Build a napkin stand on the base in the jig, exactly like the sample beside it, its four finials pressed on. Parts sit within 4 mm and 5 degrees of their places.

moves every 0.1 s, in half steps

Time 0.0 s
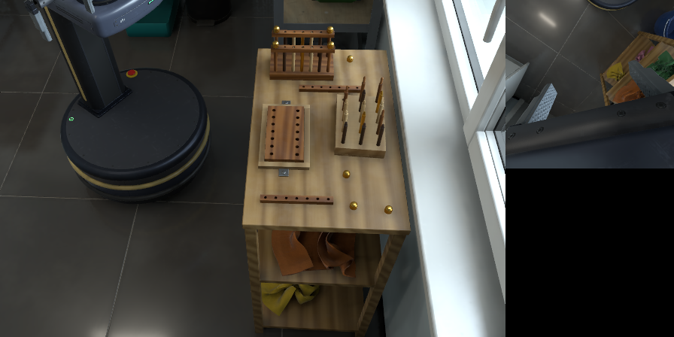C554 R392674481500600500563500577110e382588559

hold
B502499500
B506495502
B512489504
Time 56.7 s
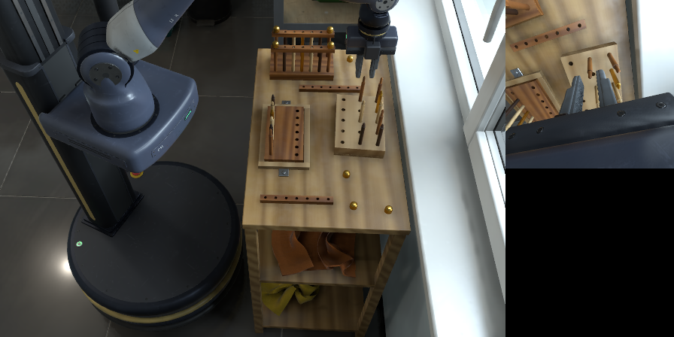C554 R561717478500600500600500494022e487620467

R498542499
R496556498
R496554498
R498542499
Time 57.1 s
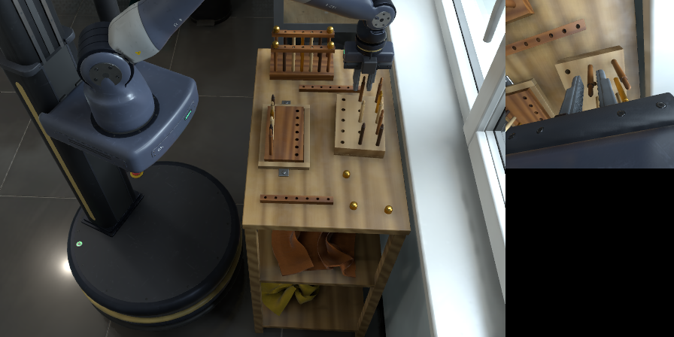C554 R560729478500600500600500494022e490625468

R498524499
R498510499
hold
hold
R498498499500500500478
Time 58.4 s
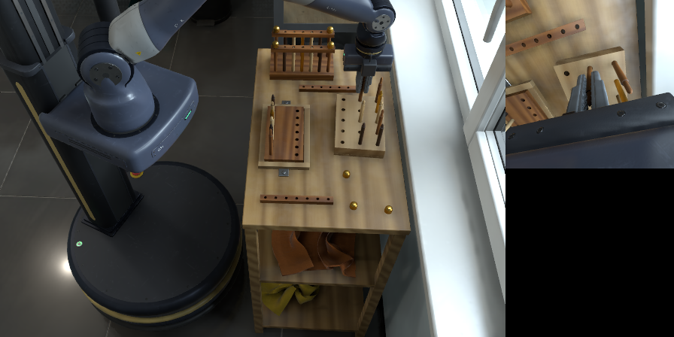C554 R561730478500600500600500494008e490625468

R457456498
R419484494
R399496491
R395498494
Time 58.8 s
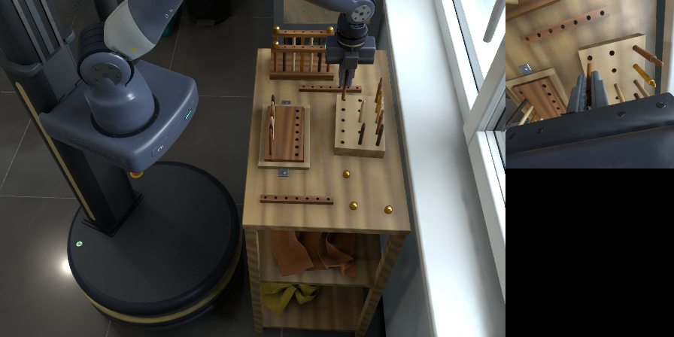C554 R546723477501600500600499494008e480613467

R395498494
R393498493
R392498490
R394498491
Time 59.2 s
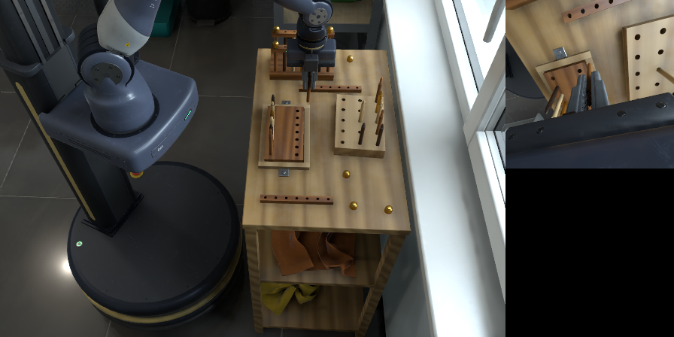C554 R524723476501600500600499494008e468602466

R407498492
R421498495
R441498495
R460498497
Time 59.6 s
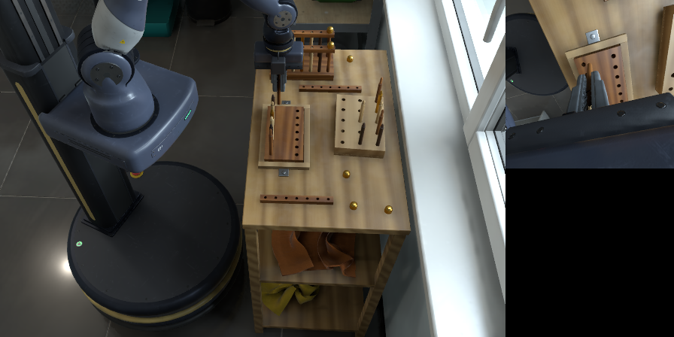C554 R507723474500600500600500494008e458596465

R479498497
hold
hold
hold
hold
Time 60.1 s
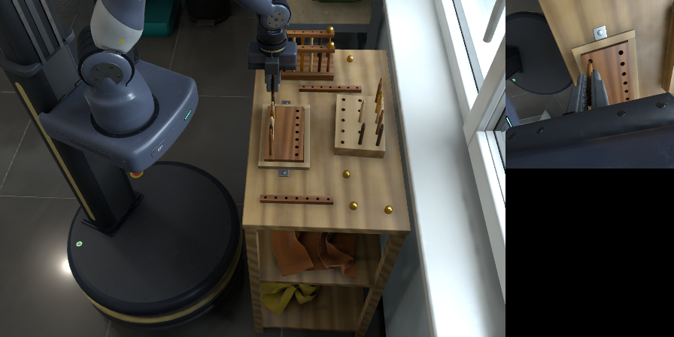C554 R504723474500600500600500494008e457595465

hold
R501500498
hold
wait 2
R498518499
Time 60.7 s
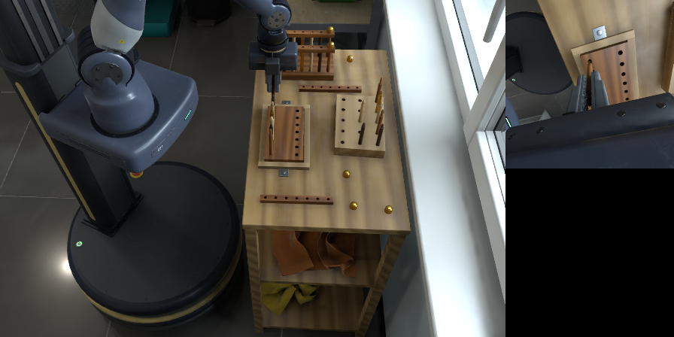C554 R504723474500600500600500494008e457596465

R499534497
R497534497
R496522498
R498512499
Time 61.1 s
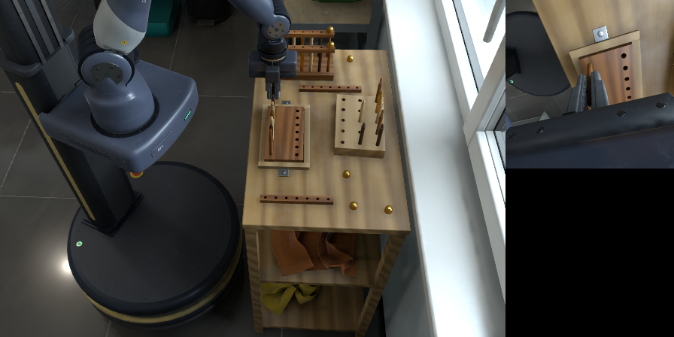C554 R504729474500600500600500494008e462599466

hold
hold
hold
R498508499
R498518499500500500514
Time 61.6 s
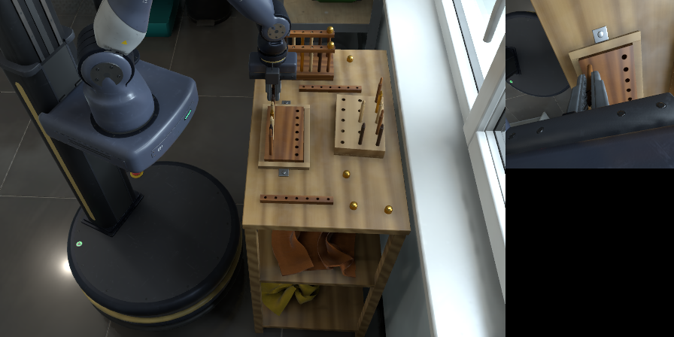C554 R504730474500600500600500494008e463599466

R498516499
hold
hold
hold
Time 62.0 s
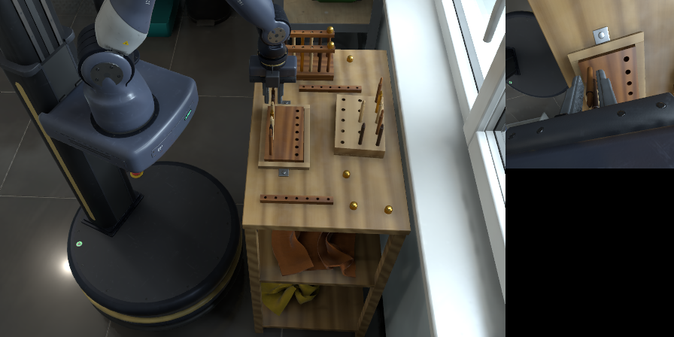C554 R504733474500600500600500494022e465600466

R498492499
R498484499
R498466499
R499446497
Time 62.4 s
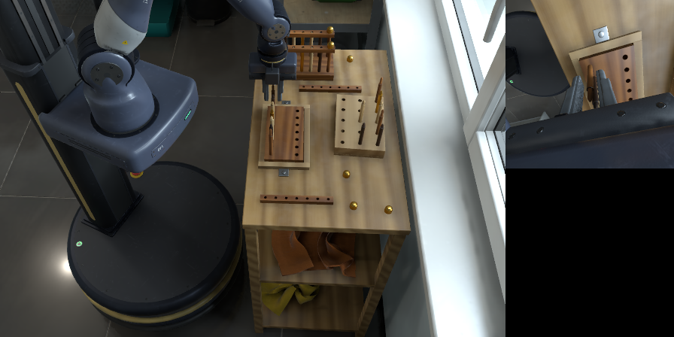C554 R504729474500600500600500494022e462598466

R501424498
R508410497
R533416486
R563438474
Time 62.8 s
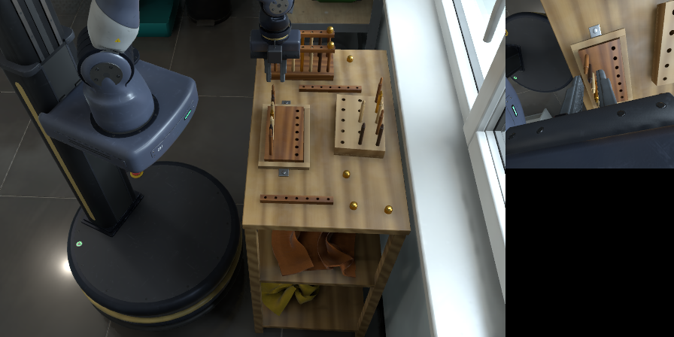C554 R507712473500600500600500494022e451592462

R587470465
R597496461
R602508459
R605512458
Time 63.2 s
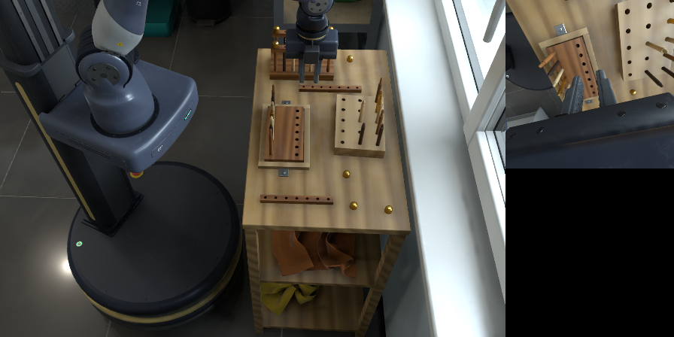C554 R528709465499600500600500494022e462598460

R602512459
R602510459
R602510459
R600510460
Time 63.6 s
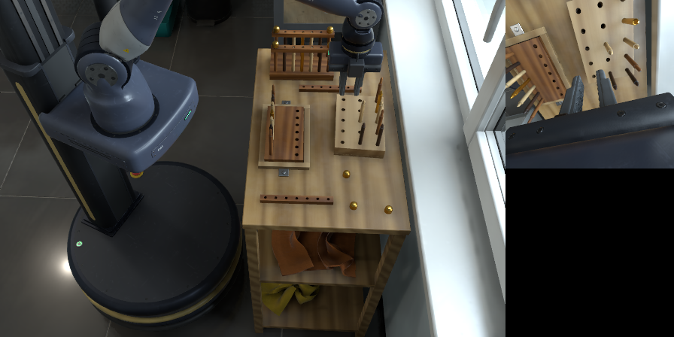C554 R551711456499600500600501494022e478610456

R587512465
R571516471
R546520481
R524522491
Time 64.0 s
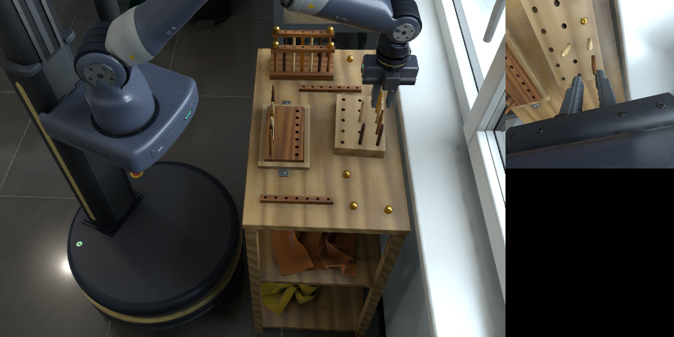C554 R566715450499600500600501494022e490623454

R506512496
R499502497
hold
R498498499
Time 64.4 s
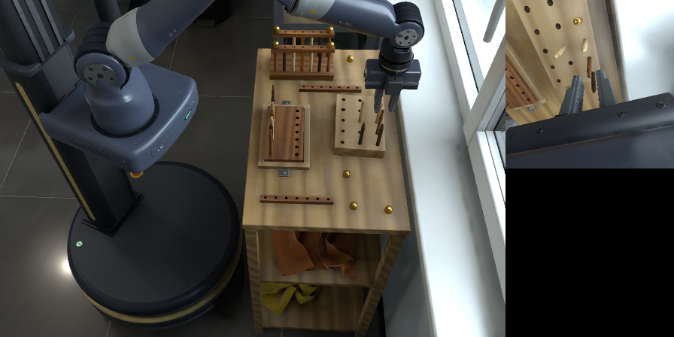C554 R568717450500600500600500494022e491624453

R498502499
R497520501
R497542501
R497554501
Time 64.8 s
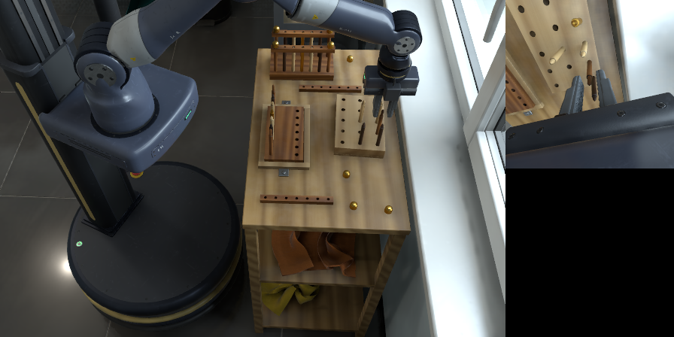C554 R568723450500600500600500494022e492626453

R498554499
R496542500
R496526498
hold
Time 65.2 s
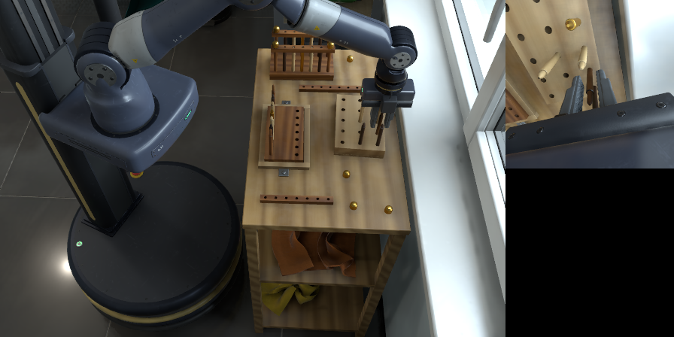C554 R568731450500600500600500494022e495631453

hold
R498496499500500500478
hold
hold
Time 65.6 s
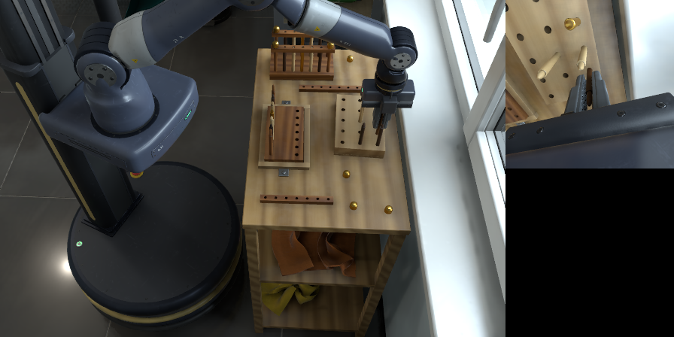C554 R568731450500600500600500494009e495631453

hold
hold
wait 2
R497494501
R497486501
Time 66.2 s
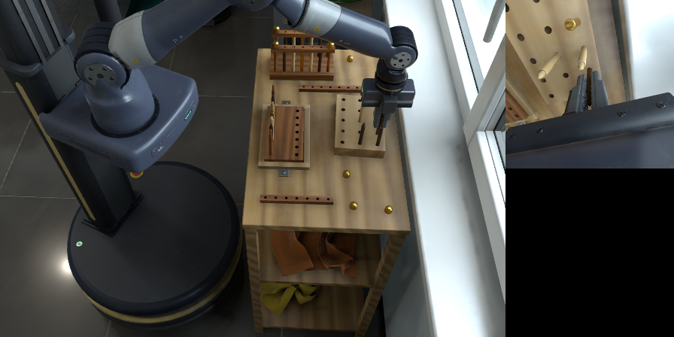C554 R568731450500600500600500494008e495631453

R498464499
R493442497
R468438492
R441448484
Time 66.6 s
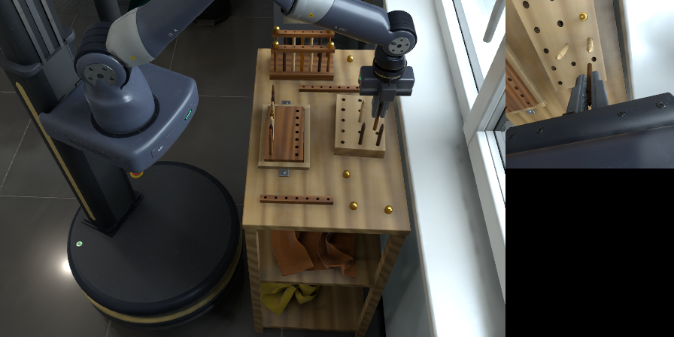C554 R565721450500600500600500494008e490624453

R418472478
R404494474
R400504474
R398506473
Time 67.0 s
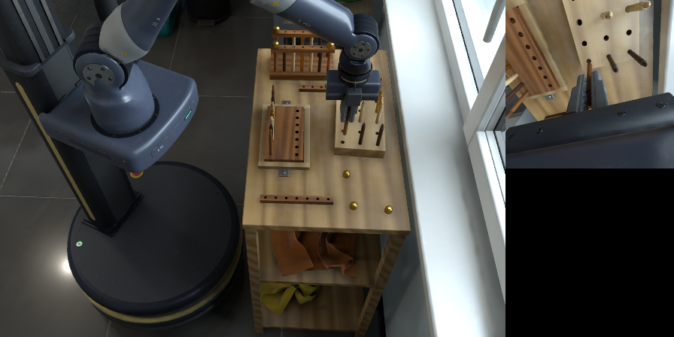C554 R543719444500600500600500494008e478610451

R398506473
R400506474
R412506477
R423508480
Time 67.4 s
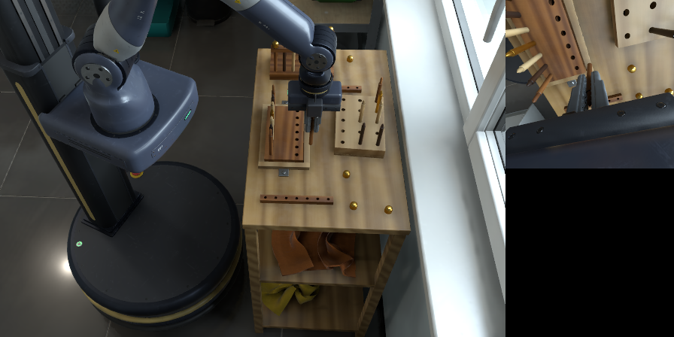C554 R523721438500600500600500494008e468602448

R445512486
R467512491
R485508495
hold
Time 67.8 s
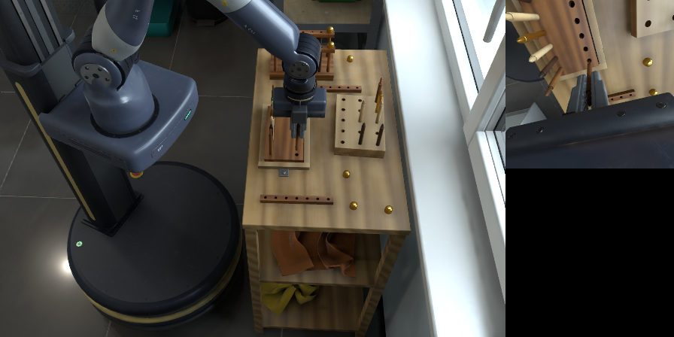C554 R517723437500600500600500494008e465600447

hold
hold
R497516501
R497532501
R500532500
